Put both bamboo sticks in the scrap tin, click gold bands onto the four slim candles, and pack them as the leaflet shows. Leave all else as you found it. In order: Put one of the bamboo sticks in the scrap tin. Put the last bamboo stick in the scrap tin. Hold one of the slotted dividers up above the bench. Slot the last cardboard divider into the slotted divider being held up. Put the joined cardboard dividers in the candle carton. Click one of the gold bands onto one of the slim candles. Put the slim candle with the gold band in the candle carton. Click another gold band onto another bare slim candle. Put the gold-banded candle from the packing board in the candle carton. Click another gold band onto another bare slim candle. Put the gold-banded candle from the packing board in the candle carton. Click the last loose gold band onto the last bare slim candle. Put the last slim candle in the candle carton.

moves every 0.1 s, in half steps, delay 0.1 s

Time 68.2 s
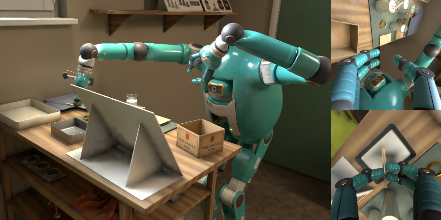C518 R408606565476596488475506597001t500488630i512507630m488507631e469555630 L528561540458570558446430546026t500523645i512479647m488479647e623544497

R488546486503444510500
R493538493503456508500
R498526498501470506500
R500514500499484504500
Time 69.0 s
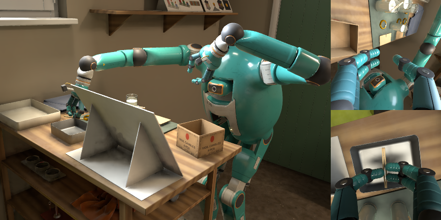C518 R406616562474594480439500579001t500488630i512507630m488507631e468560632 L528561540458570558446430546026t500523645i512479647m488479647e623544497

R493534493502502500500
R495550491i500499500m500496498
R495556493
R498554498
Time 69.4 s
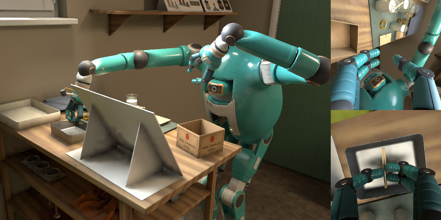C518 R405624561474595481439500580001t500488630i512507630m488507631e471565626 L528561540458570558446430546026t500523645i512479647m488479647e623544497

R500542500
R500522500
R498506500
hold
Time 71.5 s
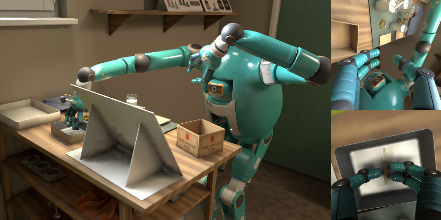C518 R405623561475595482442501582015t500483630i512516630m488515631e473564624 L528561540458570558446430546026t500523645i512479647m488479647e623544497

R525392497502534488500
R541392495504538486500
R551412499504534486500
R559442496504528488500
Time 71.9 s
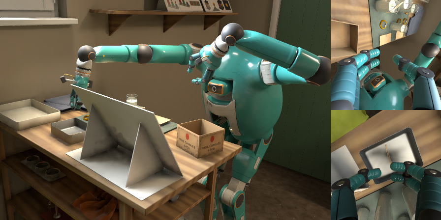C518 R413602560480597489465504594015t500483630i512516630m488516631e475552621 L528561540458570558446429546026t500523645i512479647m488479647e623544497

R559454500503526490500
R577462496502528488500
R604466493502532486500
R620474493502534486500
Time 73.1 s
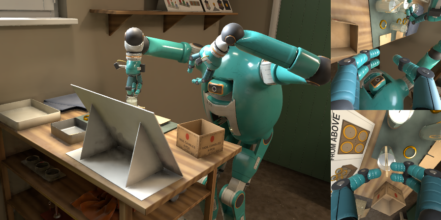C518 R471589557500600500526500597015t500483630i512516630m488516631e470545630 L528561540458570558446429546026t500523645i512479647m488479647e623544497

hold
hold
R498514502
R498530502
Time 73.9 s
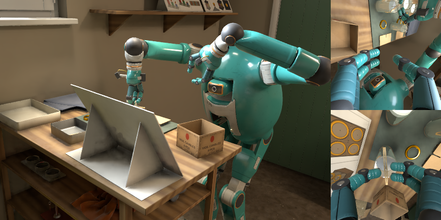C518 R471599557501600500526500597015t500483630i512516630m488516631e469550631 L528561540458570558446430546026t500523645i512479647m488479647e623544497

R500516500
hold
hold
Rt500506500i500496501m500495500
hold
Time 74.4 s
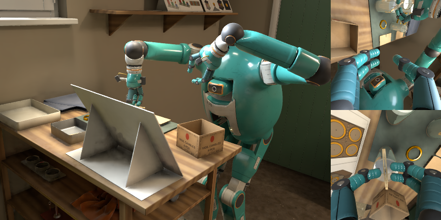C518 R471601557500600500526500597013t500484630i512515630m488515631e469551631 L528561540458570558446430546026t500523645i512479647m488479647e623544497

Ri500496501m500495500
Rt500504500i500495501m500495500
Rt500498500i500495500m500495500
Ri500495500m500497500
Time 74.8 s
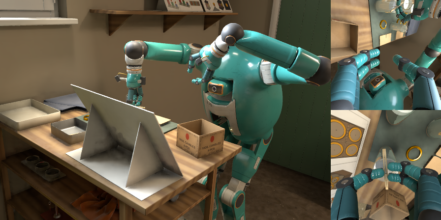C518 R471601557501600500526500597003t500489630i512509631m488509631e469551631 L528561540458570558446430546026t500523645i512479647m488479647e623544497

Rt500500499i500499499m500499499
Rt500504498i500499499m500499499
Rt500505498
Rm500498499
Ri500498499
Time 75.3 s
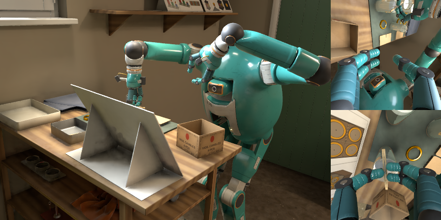C518 R471600557501600500526500597002t500489629i512509631m488509631e469551631 L528561540458570558446430546026t500523645i512479647m488479647e623544497

hold
Rm500497498
R500494500
R500480500500500502500
R488470500499494504500
R463468503499486506500
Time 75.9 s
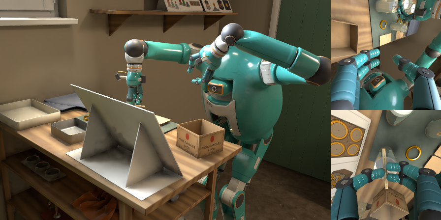C518 R470597557499600500524501597002t500489629i512508631m488508630e469549631 L528561540458570558446430546026t500523645i512479647m488479647e623544497

R433474505499478510500
R406482508498474514500
R390488512496470516500
R384488511496470516500
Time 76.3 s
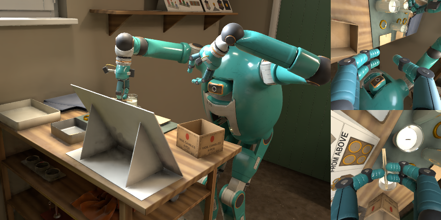C518 R451592559491600497505503600002t500489629i512508630m488508630e469547633 L528561540458570558446430546026t500523645i512479647m488479647e623544497

R382486511498468516500
R384488511498468516500
R384496511496466518500
R384508509495464520500
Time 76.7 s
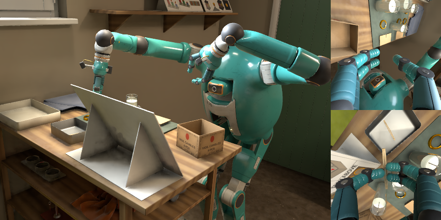C518 R425590561481598491481505598002t500489629i512508630m488508630e469546632 L528561540458570558446430546026t500523645i512479647m488479647e623544497

R392532510495460522500
R406562508495456524500
R429584507495458522500
R457590502496464518500
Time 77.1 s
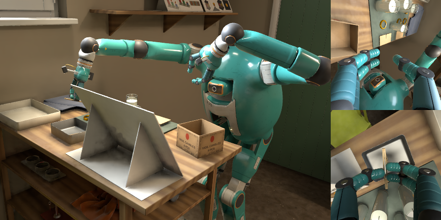C518 R405602563471594481451503587001t500489629i512508630m488508630e468553633 L528561540458570558446430546026t500523645i512479647m488479647e623544497

R480578499496474514500
R492554499499484510500
R498530500499492506500
R502514498498496502500
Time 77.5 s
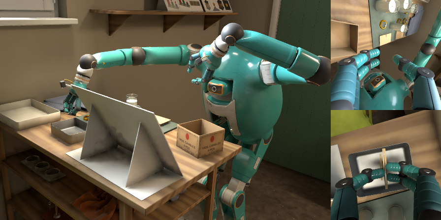C518 R402614563467591476440499580001t500489629i512508630m488508630e466560637 L528561540458570558446430546026t500523645i512479647m488479647e623544497

hold
hold
L500500500
R500508500
R502526502
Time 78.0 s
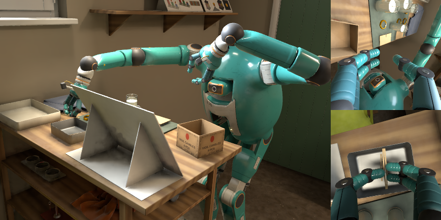C518 R402615563468591475439500579001t500489629i512508630m488508630e466561638 L528561540458570558446430546026t500523645i512479647m488479647e623544497

R504544503502500500500
R502556502
R500554498
R502548500
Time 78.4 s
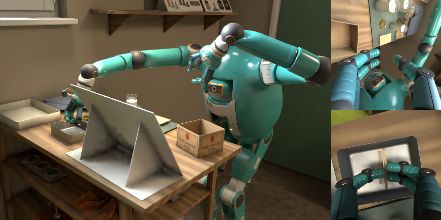C518 R402626564468591476439499579001t500489629i512508630m488508630e466566637 L528561540458570558446430546026t500523645i512479647m488479647e623544497

R502532500
hold
hold
hold
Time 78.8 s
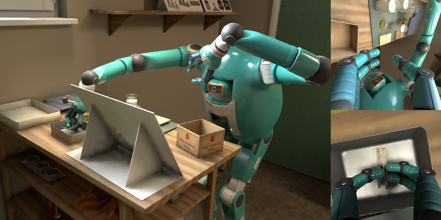C518 R403630564467591476439499579001t500489629i512508630m488508630e466568637 L528561540458570558446430546026t500523645i512479647m488479647e623544497

hold
Ri500498499m500498500
Rt500501500i500499500m500499500
Rt500499500i500501500m500501500
Rt500498500i500503500m500503500
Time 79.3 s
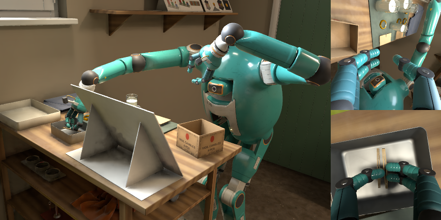C518 R403630564467591476439499579002t500489629i512508631m488508631e466568637 L528561540458570558446430546026t500523645i512479647m488479647e623544497

Rt500496500i500504500m500504500
Rt500495500i500507500m500507500
Rt500496500i500506500
Rt500497500
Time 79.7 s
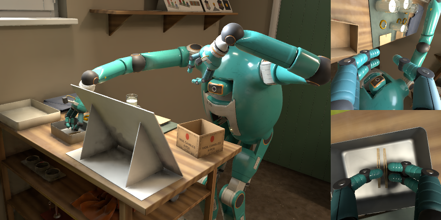C518 R403630564467591476439499579012t500484629i512514630m488514630e466568637 L528561540458570558446430546026t500523645i512479647m488479647e623544497

hold
hold
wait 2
R500486500
R500464500500502498500
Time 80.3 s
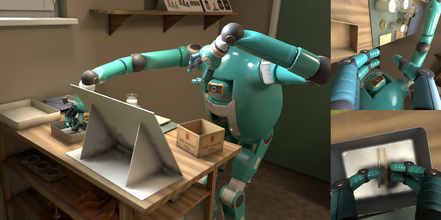C518 R403629564467591476439499579016t500483629i512516631m488516630e466568638 L528561540458570558446430546026t500523645i512479647m488479647e623544497

R498430500499512496500
R500406500499522492500
R505386505499528490500
R514380516502534488500t500496500i500504500m500504500
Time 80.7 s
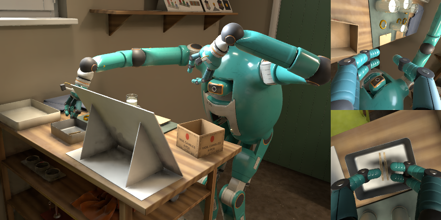C518 R403610564469593479451503587016t500483629i512516631m488516630e467558635 L528561540458570558446430546026t500523645i512479647m488479647e623544497

R527388538502538486500t500488501i500512500m500512500
R543406558500540486500t500482504i500520506m500520506
R554436578500540486500t500482508i500517507m500517507
R563464587500536486500i500512507m500512507
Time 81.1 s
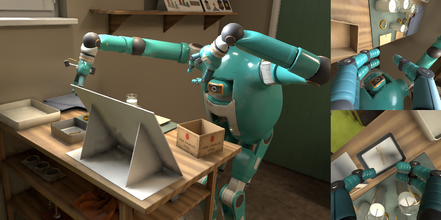C518 R412590576473596488479507597048t500467633i512533635m488532635e464546647 L528561540458570558446429546026t500523645i512479647m488479647e623544497

R570488594500534486500
R574502600502532488500e493488612
R575510603502530488500e502490611
R577512603500530486500e510492610
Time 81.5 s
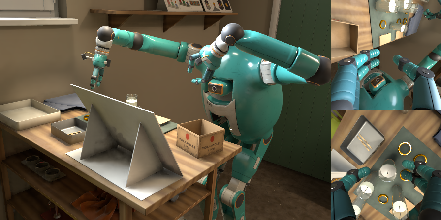C518 R427588597478597493504508600060t500461638i512538639m488538639e463543671 L528561540458570558446429546026t500523645i512479647m488479647e623544497

R577512603500530486500e515492603
R577510603502532486500e525488600
R576520601502532486500e532486595
R574532598500534486500
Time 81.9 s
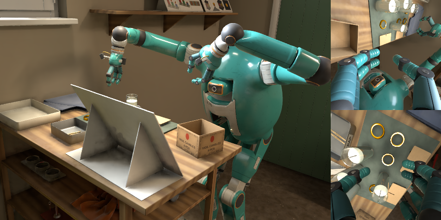C518 R444591619486599497528506596059t500461637i512538639m488538639e468541693 L528561540458570558446429546026t500523645i512479647m488479647e623544497

R565556587500538484500
R555582576500540484500
R539598554500538484500
R524598531500532486500
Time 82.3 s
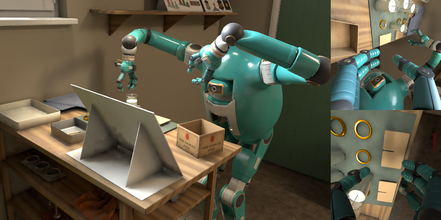C518 R456607635496600500554503584059t500461637i512538639m488538639e475541708 L528561540458570558446429546026t500523645i512479647m488479647e623544497

R512580514499522490500
R503552506501514496500
R500526502500508498500
R500510500
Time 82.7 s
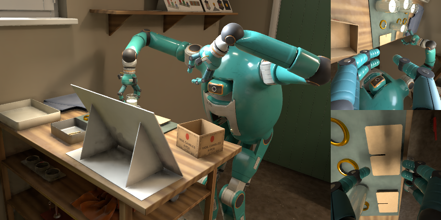C518 R458619637500600500565500576059t500461637i512538639m488538639e475544708 L528561540458570558446430546026t500523645i512479647m488479647e623544497

hold
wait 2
Rt500496503i500504502m500504502
Rt500486507i500512506m500512506
Rt500477509i500521508m500522508
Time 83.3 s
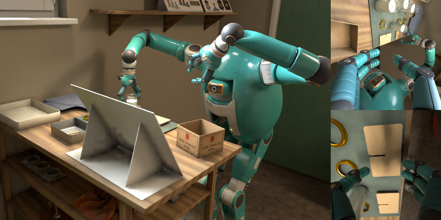C518 R458619637500600500565500576069t500456641i512542641m488542641e474544708 L528561540458570558446430546026t500523645i512479647m488479647e623544497

Rt500471505i500526506m500527506
Rt500480502i500524502m500524502
Rt500490500
Rt500494499
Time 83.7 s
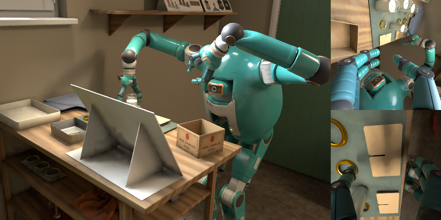C518 R458619637500600500564500576126t500428646i512572647m488573647e474544708 L528561540458570558446430546026t500523645i512479647m488479647e623544497

hold
Rt500501500i500497500m500497500
R500508500t500512500i500489500m500489500
R498520502500498500500i500488500m500488500
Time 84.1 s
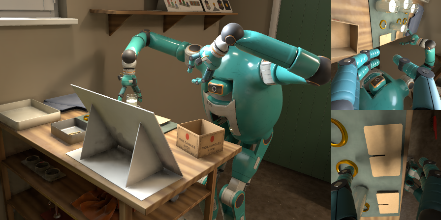C518 R458620637500600500564500576123t500429646i512569647m488570647e474544708 L528561540458570558446430546026t500523645i512479647m488479647e623544497

R496530501502498500500t500510499i500489499m500489499
R496536501t500507499i500489499m500489499
R498534502t500506500i500496500m500496500
R500528500t500506500i500495500m500495500
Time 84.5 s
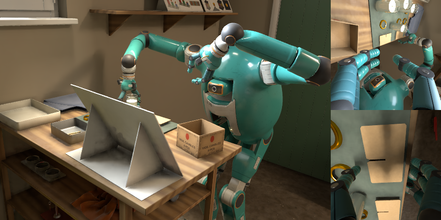C518 R457627637500600501564499577097t500441646i512556646m488556646e473546707 L528561540458570558446430546026t500523645i512479647m488479647e623544497

R500516500t500498500
R500506500t500499501i500494501m500493501
Rt500502500i500499500m500499500
Rt500502500i500499500m500499500
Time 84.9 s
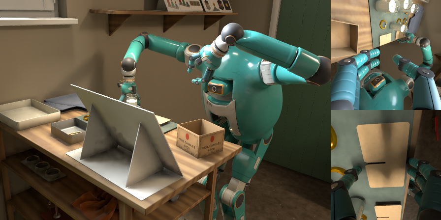C518 R457629637500600501564499577093t500442646i512552647m488552647e473547706 L528561540458570558446430546026t500523645i512479647m488479647e623544497

Ri500499500m500499500
Rt500504500i500496500m500495500
Rt500505500i500495500
Rt500505500m500495500
Rt500504500i500495500m500495500
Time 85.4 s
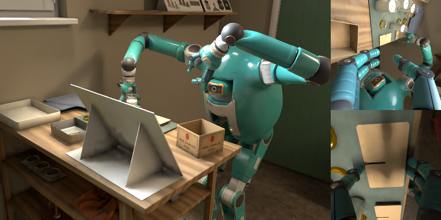C518 R457629637500600501564499577084t500447646i512549647m488548647e473547706 L528561540458570558446430546026t500523645i512479647m488479647e623544497

Ri500495500m500495500
Rt500503500i500495500m500495500
Rt500499500i500495500m500495500
Rt500501500i500499500m500499500
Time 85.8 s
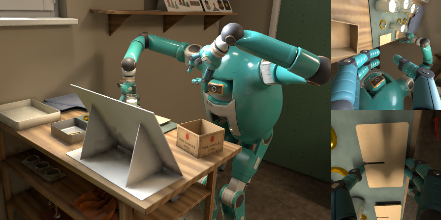C518 R457629637500600501564499577078t500449646i512544647m488544647e473547706 L528561540458570558446430546026t500523645i512479647m488479647e623544497

Rt500505500i500498500m500498500
Rt500507500
Rt500507500i500497500m500497500
Ri500496500m500496500
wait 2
R500482500
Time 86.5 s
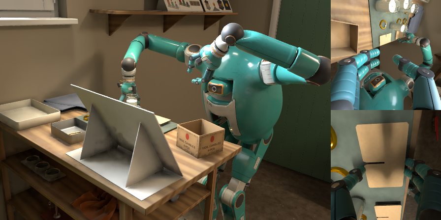C518 R457629637500600501564499577076t500450646i512544647m488544647e473547706 L528561540458570558446430546026t500523645i512479647m488479647e623544497

R500460500500498500500
R502428500494490499500
R504400499488480498500
R514382488480468497500
